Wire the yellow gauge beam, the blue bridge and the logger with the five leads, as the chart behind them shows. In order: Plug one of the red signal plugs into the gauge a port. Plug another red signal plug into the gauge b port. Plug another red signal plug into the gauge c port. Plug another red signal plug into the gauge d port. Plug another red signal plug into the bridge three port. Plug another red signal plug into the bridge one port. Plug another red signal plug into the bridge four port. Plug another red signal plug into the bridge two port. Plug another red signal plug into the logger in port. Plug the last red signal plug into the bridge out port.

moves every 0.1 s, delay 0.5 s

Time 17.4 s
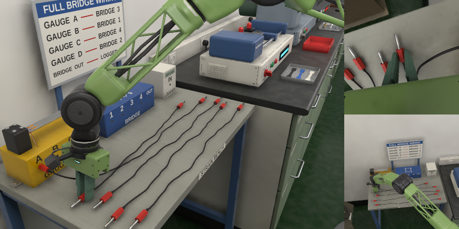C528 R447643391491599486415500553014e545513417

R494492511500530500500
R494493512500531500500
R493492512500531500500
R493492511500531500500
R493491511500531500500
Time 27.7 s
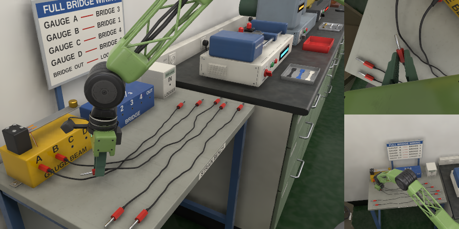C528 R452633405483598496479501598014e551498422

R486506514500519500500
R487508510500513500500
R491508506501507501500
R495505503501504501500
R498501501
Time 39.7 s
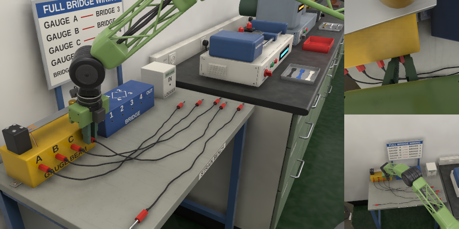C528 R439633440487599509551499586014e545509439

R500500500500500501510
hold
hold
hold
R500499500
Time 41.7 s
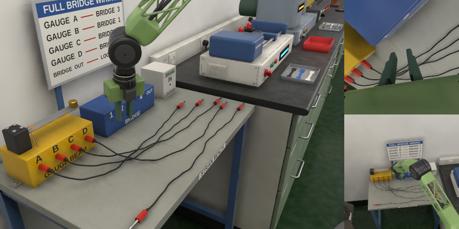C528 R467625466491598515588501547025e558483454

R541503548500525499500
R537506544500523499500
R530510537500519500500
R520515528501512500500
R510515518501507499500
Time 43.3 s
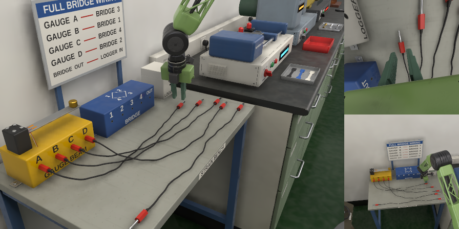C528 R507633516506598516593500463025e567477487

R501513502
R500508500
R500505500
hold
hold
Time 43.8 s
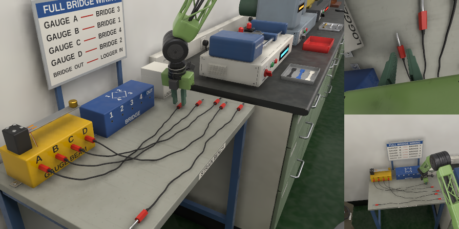C528 R508642517508598516590500457025e564483489

R501502500500500500490
R501502500500500500490
R500502501500500500484
hold
hold
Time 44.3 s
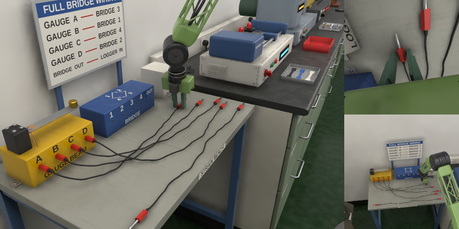C528 R508643517507598516590500457025e563484489

R500500500
R500499500
R500497499500499500500
R498491497500496500500
R496483494500491500500
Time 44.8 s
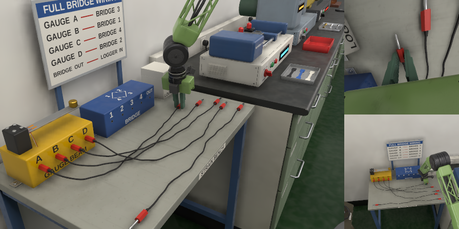C528 R508644517507599516590500457014e563484489

R491476488500483500500
R486472480500475500500
R482473473500470500500
R479477470500467500500
R477486467500465500500
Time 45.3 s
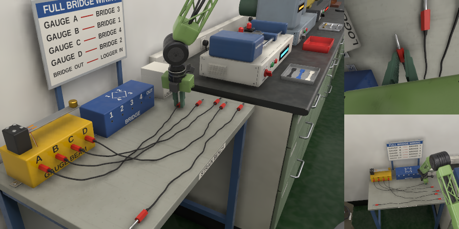C528 R507640516506599516593500463014e565481488

R475495464500465500500
R473500462500465500500
R473502462500465500500
R474504464500467500500
R475506470499470501500
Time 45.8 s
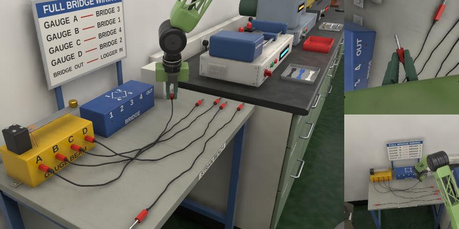C528 R497627501497598517598500520014e567473476

R477509481499475501500
R480511494500482500500
R486510501500489500500
R492507503500495500500
R496503503500498500500
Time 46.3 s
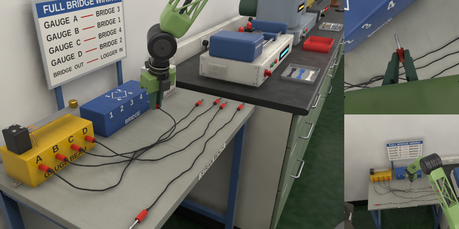C528 R483629481487598512567500574014e563477465

hold
hold
hold
hold
hold
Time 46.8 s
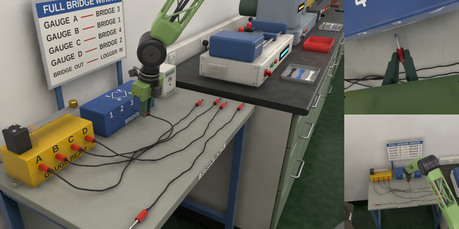C528 R476633481485599509551500586014e559482465

R501500504
R501500508
R499500508
R497500506500500501500
R495500505
R493499505
R490500505
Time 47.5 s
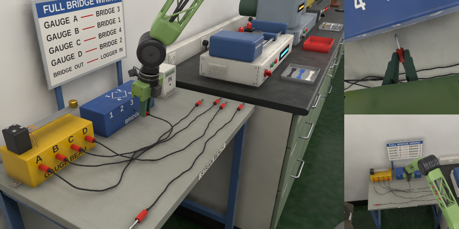C528 R476633482485599509551500586014e559482466

R488500507
R489500507
R488500507
R487500507
R485500508
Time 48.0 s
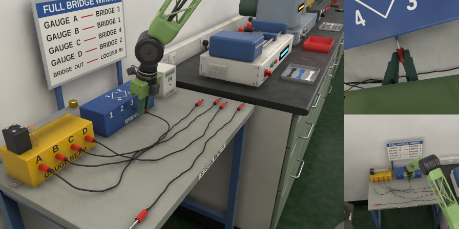C528 R473633485485598509551500586014e558484468

R488500506
R494500503
R498500501
R501500499
R502500499
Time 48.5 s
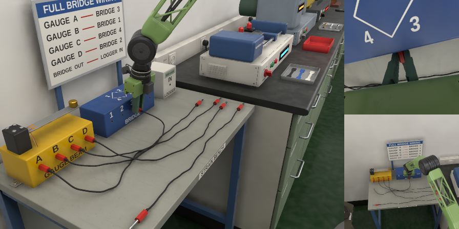C528 R468633488486599509551500586015e557488470

hold
hold
R500500500500500500500
hold
hold
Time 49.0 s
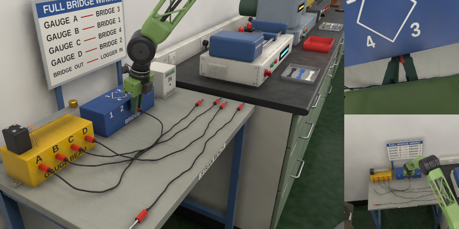C528 R468633488484598509551500586014e557487470

hold
R501500499500500500510
hold
R502499499500500499500
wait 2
R500498500
R502495500500501500500
R505489500500503500500
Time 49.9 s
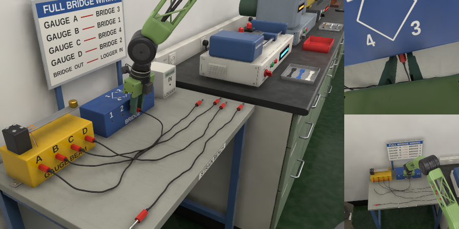C528 R468633488485598509551500586025e557487470

R512486503500508500500
R524486507500516500500
R534488512500524500500
R540491516500529500500
R542496520500531500500
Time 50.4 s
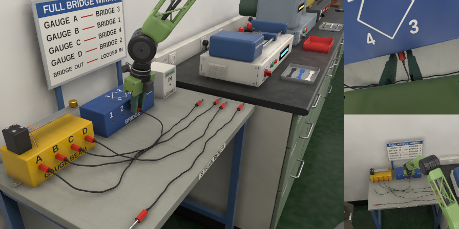C528 R469630488485598509553500585025e558485469

R542499523500532500500
R541500524500532499500
R541501525499532499500
R541503524500532500500
R542502524500533500500
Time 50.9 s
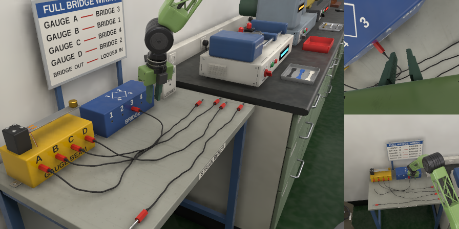C528 R488625495490598515585500553025e566473472

R540502524500531499500
R536505524500528499500
R530511521500524499500
R521515519500517500500
R512516514500510500500
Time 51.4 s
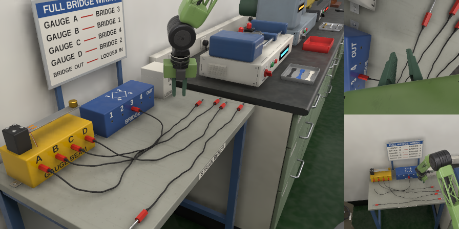C528 R511626509500598517600501494025e573467481

R506511508500505499500
R502505504
R501502502500500500500
R500501500
hold
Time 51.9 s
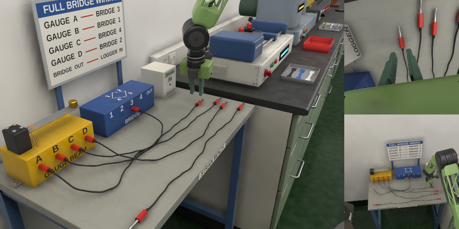C528 R525632520507599515590500456025e575469491

hold
hold
hold
hold
hold
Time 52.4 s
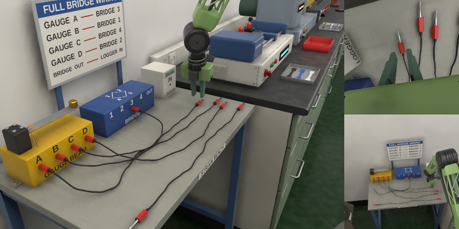C528 R525633521508599515589500455025e574470492

hold
R501500499
hold
R500500500
hold
R500502500500501500500
R500508501500502500500
R501514502500503500500
R501517502
R501516502500502500500
R501515502
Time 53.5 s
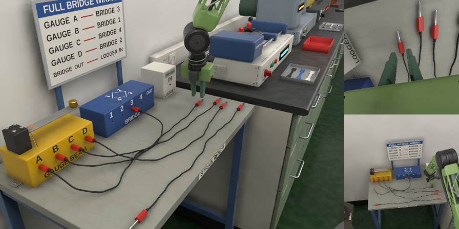C528 R526633521508599515589500455025e574470492

R501512501
R501507501
R501503501
hold
R500502500
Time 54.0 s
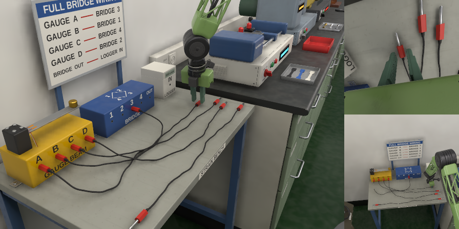C528 R526641522509599515587500451025e570477495

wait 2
R501502500500500500490
R501502500500500500490
R500502501501500500490
R499501501501500500492
R499501500500500500500
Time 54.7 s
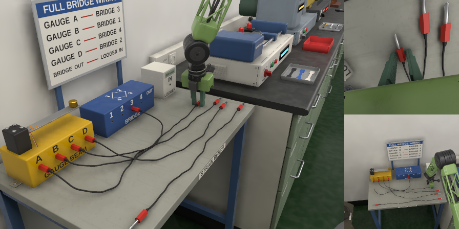C528 R526643522508599515587500451024e569478495

hold
R500500500
R500498500
R498493498500499500500
R495484495500496500500
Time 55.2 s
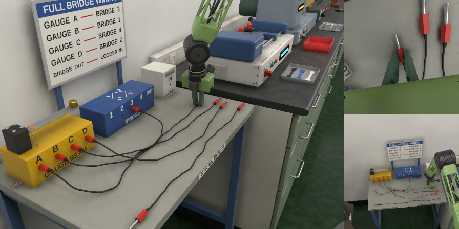C528 R526644522508598515587500451015e569478495

R491477489500492500500
R484471482500486500500
R477471475500480500500
R473476469500477500500
R469485465500475500500
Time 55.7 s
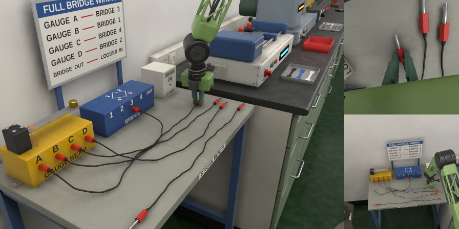C528 R525640521508598515589500453015e571475493

R465493463500475500500
R464499461500475500500
R464502460500475500500
R465501460499475500500
R464501460499475500500
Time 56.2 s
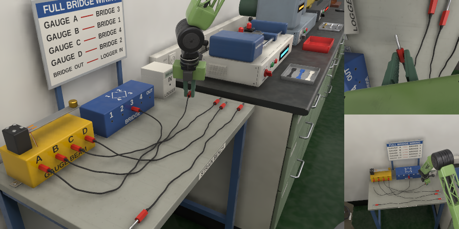C528 R513627506502598517599500490015e572468480

R464502460500475501500
R464502460500475501500
R464501460499475500500
R464502460499475500500
R465503462500476501500
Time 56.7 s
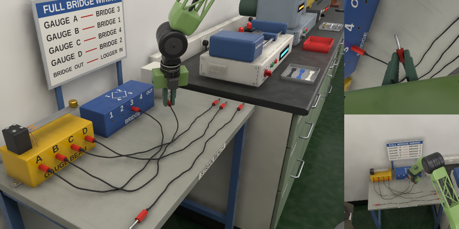C528 R493627484494599516593499537015e566473465

R468504469500479501500
R471508479500484500500
R477510492500490500500
R484510500500495501500
R491507504
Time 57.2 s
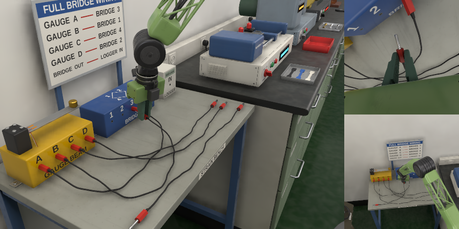C528 R473628462487599511565500576015e559480452

R495504503
hold
hold
hold
hold
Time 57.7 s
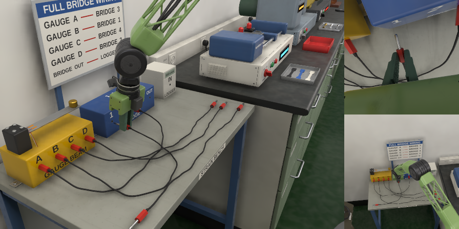C528 R462633457485598509551500586015e554489450

hold
R501500504
R501499507499500499500
R500499508
R498500506
R495501505
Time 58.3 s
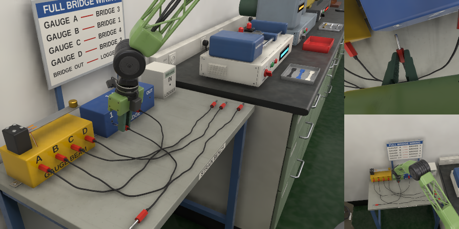C528 R462633458485598509551500586015e554490450

R492500505
R490500506
R489499507
R488500507
R487500508
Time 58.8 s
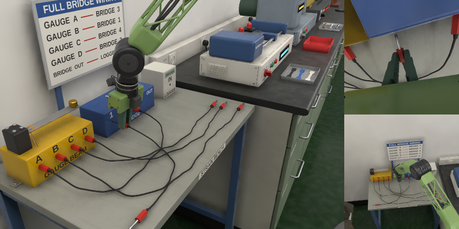C528 R461633461486599508551500586015e553491452

R488500507
R487500508
R491500505
hold
R496500501
